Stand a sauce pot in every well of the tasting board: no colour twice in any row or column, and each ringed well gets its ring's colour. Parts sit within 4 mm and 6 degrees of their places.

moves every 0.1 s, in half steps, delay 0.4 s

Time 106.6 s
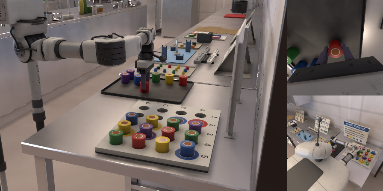C520 R503617590500600500469500405041e474558505

R500460500
R503438494
R507428487
R520440458
R535460429
R543482412e469506451
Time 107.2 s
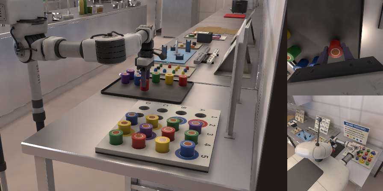C520 R504609590501600500469500405041e473554504

R545496410
R546500408
R544500408500500500500
R544500406
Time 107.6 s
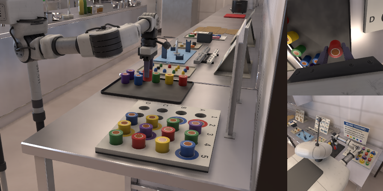C520 R509599579500600500469500405041e468551497

R546500406
R546500408
R546500408
R546500406
